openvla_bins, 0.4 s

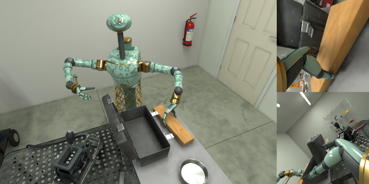R -301 3 1102, 100 2 -3, -3 58 -81, 81, tips 13 -10 103, 18 89 104, 3 90 105. L 218 188 1138, 28 93 23, 88 -35 33, 73, tips 15 -5 105, 17 -91 101, 4 -90 105. Camera 905, -4 -78 -63

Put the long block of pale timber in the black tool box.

128 128 128 128 128 128 255 128 128 128 128 128 128 128 128 128 138 85 94 128 131 131 184 127 127 127 128 128 128 128 128 128
